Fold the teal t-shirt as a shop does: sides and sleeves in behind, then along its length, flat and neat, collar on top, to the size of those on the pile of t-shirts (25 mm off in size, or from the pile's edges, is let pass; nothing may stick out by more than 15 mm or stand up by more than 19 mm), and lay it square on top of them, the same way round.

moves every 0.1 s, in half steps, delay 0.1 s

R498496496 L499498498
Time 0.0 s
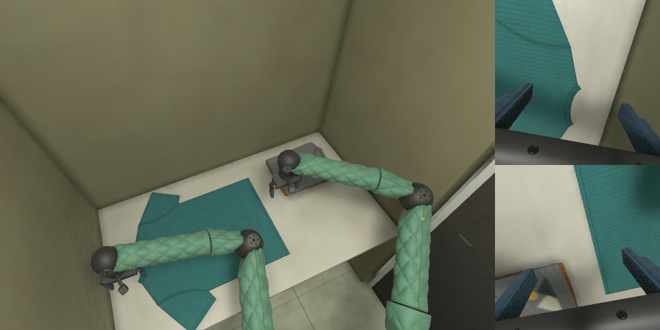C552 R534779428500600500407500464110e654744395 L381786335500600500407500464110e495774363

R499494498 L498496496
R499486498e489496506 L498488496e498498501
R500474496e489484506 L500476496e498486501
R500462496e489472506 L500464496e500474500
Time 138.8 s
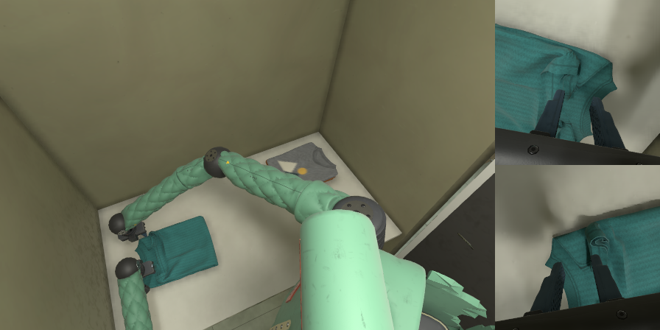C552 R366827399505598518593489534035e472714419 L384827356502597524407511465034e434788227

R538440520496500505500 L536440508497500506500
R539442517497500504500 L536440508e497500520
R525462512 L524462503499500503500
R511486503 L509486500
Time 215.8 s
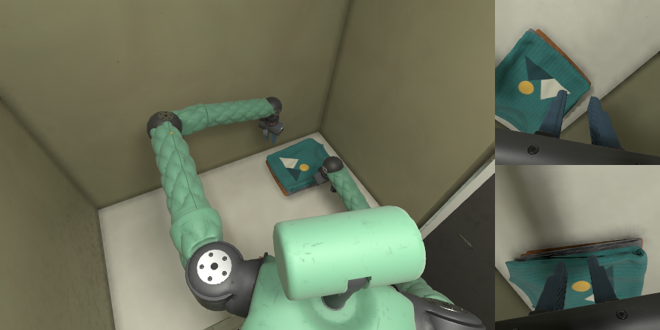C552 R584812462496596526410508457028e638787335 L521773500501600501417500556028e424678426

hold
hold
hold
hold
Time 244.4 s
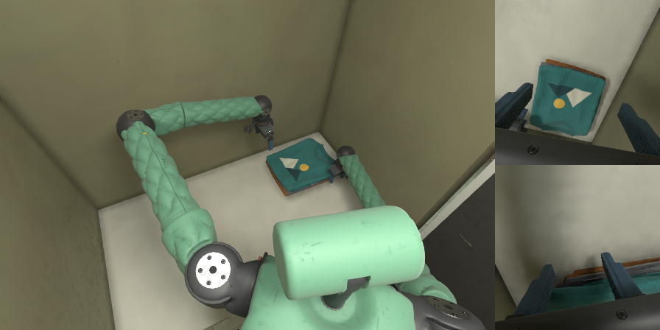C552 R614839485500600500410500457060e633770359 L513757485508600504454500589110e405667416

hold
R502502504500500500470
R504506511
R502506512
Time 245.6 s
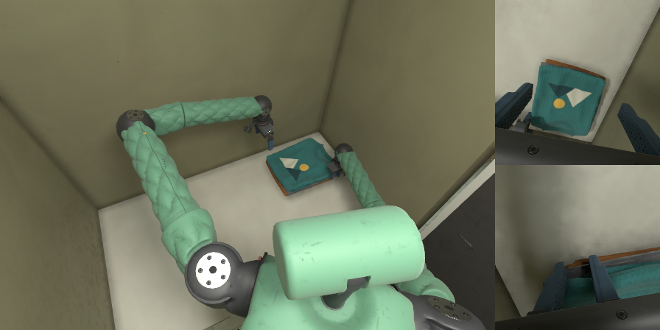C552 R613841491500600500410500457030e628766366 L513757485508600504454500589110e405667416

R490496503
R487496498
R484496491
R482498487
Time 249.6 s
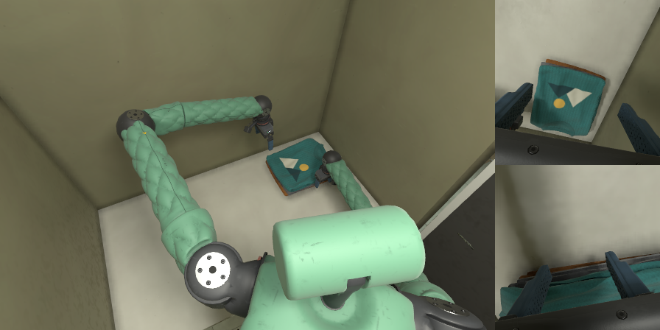C552 R592830473499600505410501457078e632779349 L513757485508600504454500589110e406666416

R499454487507500501500
R499454485508500502500
R498454483506500503500
R497452486506500503500
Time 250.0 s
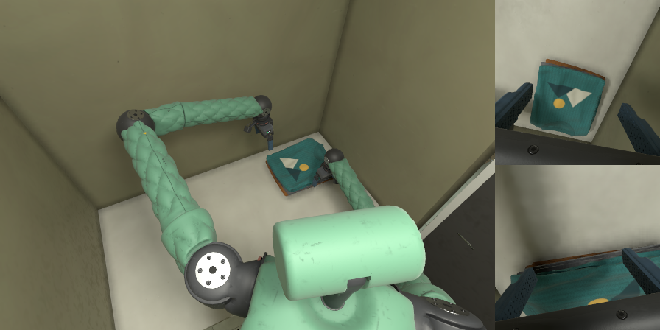C552 R592820471498599510410502457110e635781346 L513757485508600504454500589110e406667416

R497454486508500502500
R499454485508500502500
R498456483508500502500
R496454484508500502500
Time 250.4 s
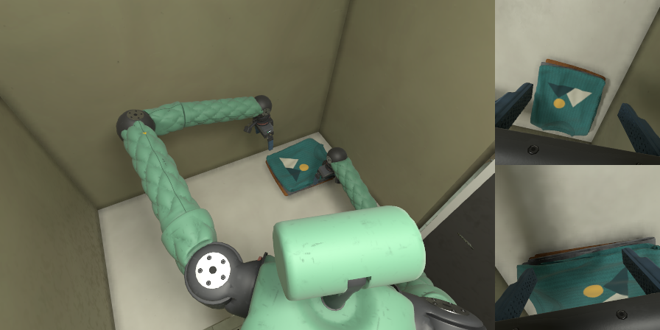C552 R591811468496599516410503457110e638782343 L513757485508600504454500589110e406667416

R496456484508500502500
R496456484508500502500
R496456484508500502500
R494456485508500502500
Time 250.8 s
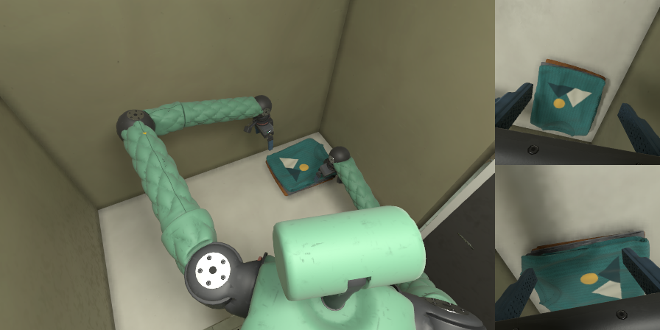C552 R590802465494597522410504457110e640783340 L513757485508600504454500589110e406667416

R494456485508498502500
R495458482508498502500
R495456482508500502500
R495458482508500502500
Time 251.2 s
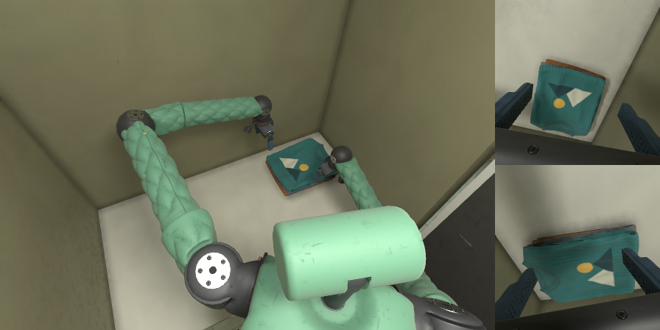C552 R588793462493596527410506457110e641783338 L513757485508600504454500589110e406667416

R493458483508500502500
R493462483508500502500
R496474489
hold
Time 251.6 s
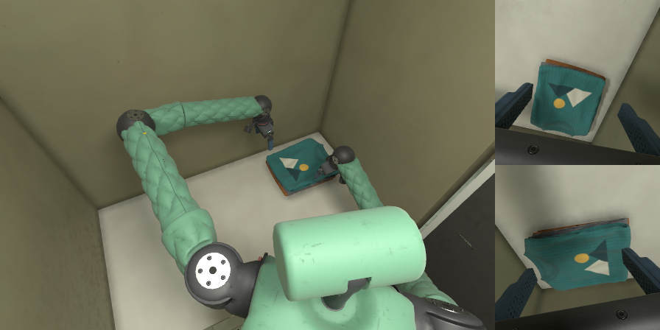C552 R586785459492594533410507458110e643784336 L513757485508600504454500589110e406667416

hold
hold
hold
hold
R497496495 L497496495
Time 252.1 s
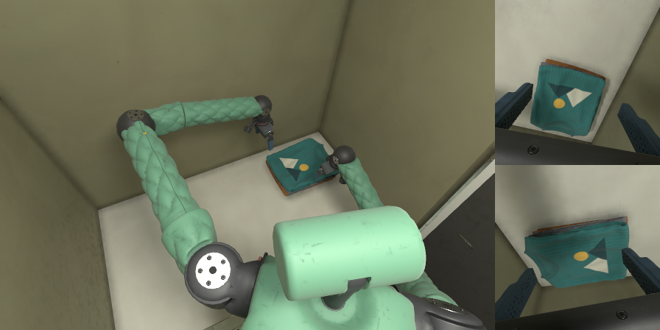C552 R586784459491594534410507458110e643784336 L513757485508600504454500589110e406667416

R493496495 L492496493 B501499498
R486498496500498500500 L486496492 B503497497
R485498497 L483496494500498500500 B504496496
R480498497500498500500 L477498492 B504495495
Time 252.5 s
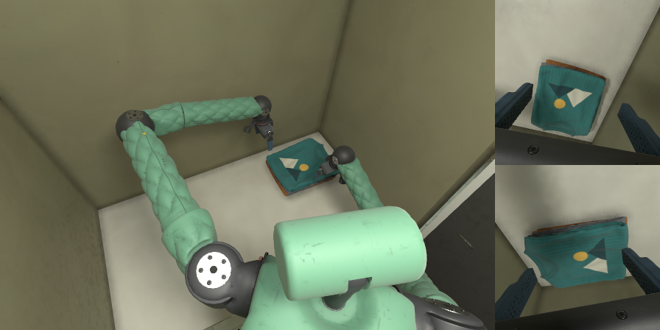C552 R586784459491594534410507457110e643784336 L512757484508600504455500589110e406667416

R472498495500498500500 L471498489500498500500 B505494494
R467496493502496499500 L465496485500496500500 B506494493
R461496492 L459494484 B507493492
R457496492500496500500 L454496482500496500500 B507492491
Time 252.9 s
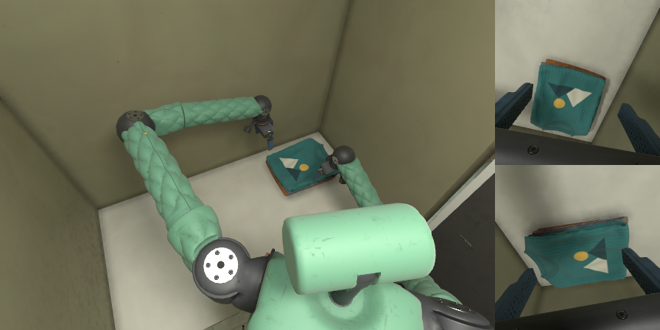C552 R586784459492594534410508457110e644784337 L513757485508600504454500589110e405667416

R454498491499496503500 L449496482 B508491491
R450498491501496502500 L448496481500496500500e472502479 B509490490
R448498492500496500500 L444496481500496500500 B510489489
R445498491500494500500 L441496480498494501500 B510488488
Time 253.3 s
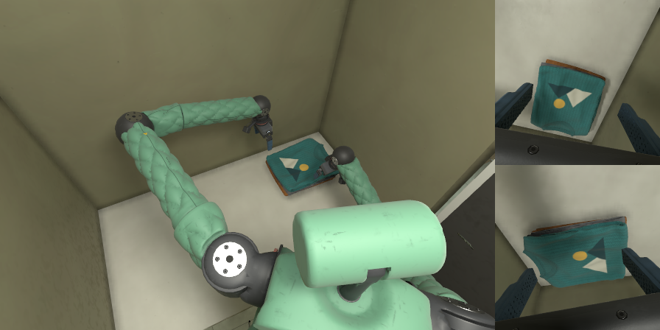C552 R585784459491594534410507457110e645785338 L512757485509600504454500589110e405668415

R443496492 L439498476499494503500 B510488487
R440498490500496500500 L436496476501494502500 B511488487
R435496490500494500500 L432496476500496500500 B511488487
R435496490500494500500 L430496477500496500500 B511488487
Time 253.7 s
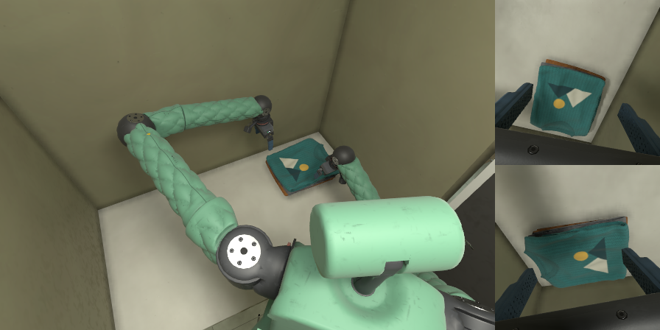C552 R586784459492594534410507458110e647786340 L512757485508600504454500589110e406669414

R432496489500494500500 L429498475500494500500e461506462 B512487486
R435496490501494502500 L432496476500494500500e464504463 B512487486
R438498491501494502500 L433496478500494500500e462506459 B511487486
R437498489500494500500 L432496476 B511487486
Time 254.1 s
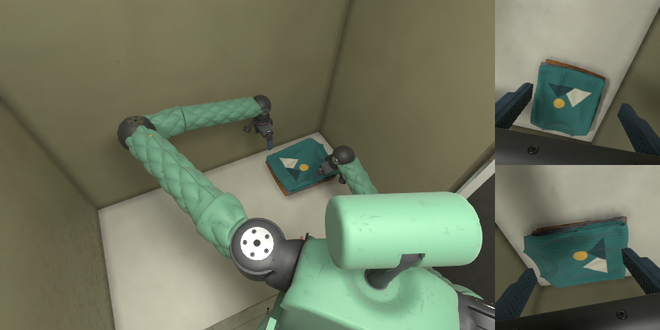C552 R586784459491594534410507457110e649786341 L512757485508600504454500589110e407670413

R437496489 L434496475500496500500 B511487487
R438496491500496500500 L434496475498494501500 B511488487
R441498492500494500500 L435498477498494501500 B511488487
R440498490500494500500 L436498478500494500500 B511488488
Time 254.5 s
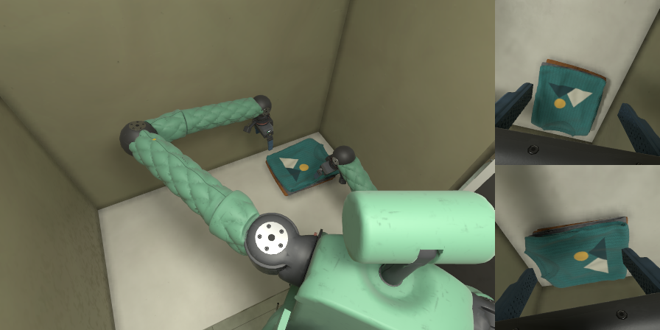C552 R586784459492594534410507458110e651787343 L513757485508600503454501589110e408673409

R445498491501496502500 L441498480 B510489489
R448498492501496502500 L444496481501496502500 B509489488
R450496493500496500500 L448494481501496502500 B509490489
R454494491500496500500 L453494480500496500500 B509491490
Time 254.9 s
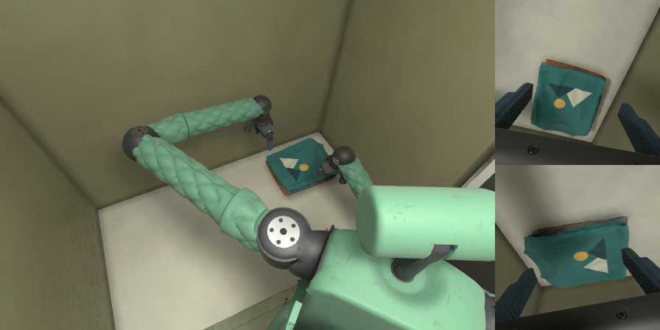C552 R586785459491594534410507458110e653787344 L513757485508600504454500589110e411675406

R459496493500496500500 L456496483500496500500 B508492491
R462498493500496500500 L461498487 B506493492
R467498493 L464498488500498500500 B506493494
R473496492500498500500 L470496487500498500500 B505494494
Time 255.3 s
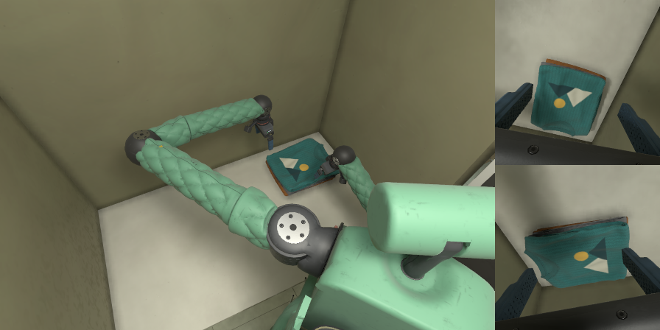C552 R586784459492594534410507458110e654787345 L513757485508600504455500589110e413677404

R479496495 L478496489 B504496495
R485496497500498500500 L484496491500498500500 B503497496
R489498497 L487496493 B502497498
R495498496 L494496494
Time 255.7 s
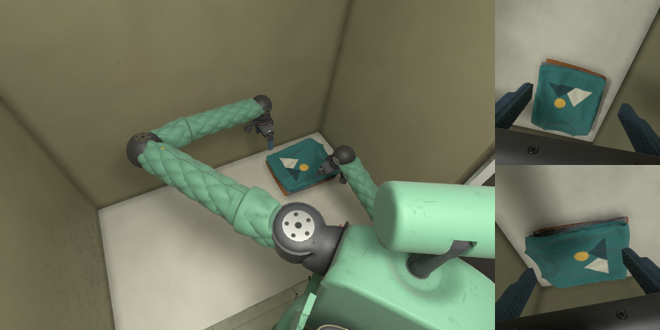C552 R586784459492594534410507458110e655787345 L513757485508600504455500589110e414678402

hold
hold
R501496497 L501496497
hold
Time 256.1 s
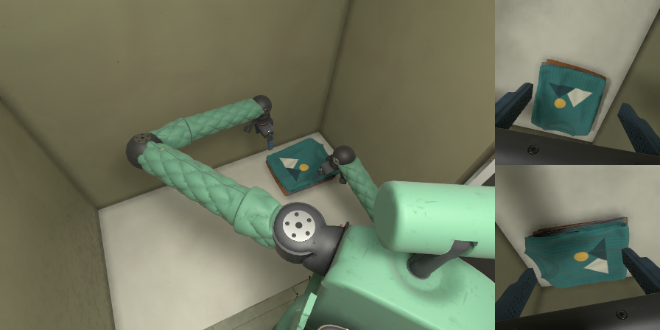C552 R586784459492594533410507458110e655787345 L513757485508600504455501589110e414678401

hold
hold
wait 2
L503512514503486501460
L507530533503474501460
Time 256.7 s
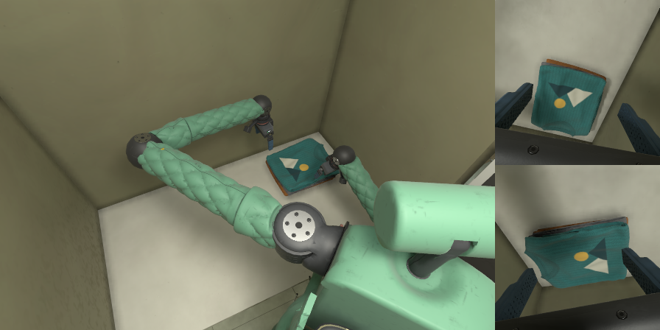C552 R586784459492594533410507458110e655787345 L513757485508600504454500589110e414678401

L510538543502468499460
L510538543504468498460
L510536540504470500460
L510536538504470500460
